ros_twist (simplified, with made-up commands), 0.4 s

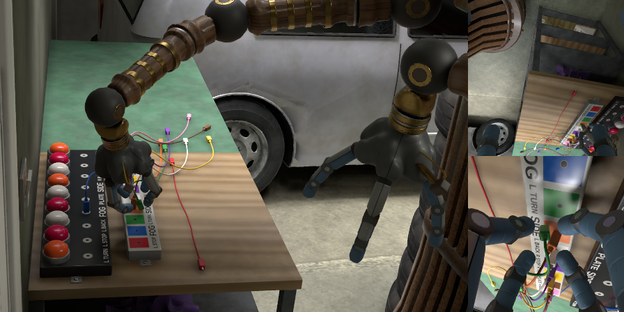R 734 -152 80, -29 -31 -91, 74 -67 0, 43, tips 0 -31 179, 32 0 179, 0 31 179, -32 0 179. L 395 368 322, 5 -20 -98, 53 83 -15, 195, tips 0 110 179, 110 0 179, 0 -110 179, -110 0 179. Base. Camera 892 1336 885, -23 -88 -42, -97 21 10

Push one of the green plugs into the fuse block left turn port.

right_twist: {linear: {x: -0.002, y: 0.000, z: -0.004}, angular: {x: 0.00, y: 0.00, z: 0.00}}
right_gripper: {position: 0.028}
right_thumb: {thumb_x: 0.000, thumb_y: 0.014, thumb_z: 0.000}
right_index: {index_x: -0.016, index_y: 0.000, index_z: 0.000}
right_middle: {middle_x: 0.000, middle_y: -0.014, middle_z: 0.000}
right_ring: {ring_x: 0.016, ring_y: 0.000, ring_z: 0.000}
left_twist: {linear: {x: 0.000, y: 0.000, z: 0.000}, angular: {x: 0.00, y: 0.00, z: 0.00}}
left_gripper: {position: 0.195}
left_thumb: {thumb_x: 0.000, thumb_y: 0.000, thumb_z: 0.000}
left_index: {index_x: 0.000, index_y: 0.000, index_z: 0.000}
left_middle: {middle_x: 0.000, middle_y: 0.000, middle_z: 0.000}
left_ring: {ring_x: 0.000, ring_y: 0.000, ring_z: 0.000}
cmd_vel: {linear: {x: 0.000, y: 0.000}, angular: {z: 0.000}}
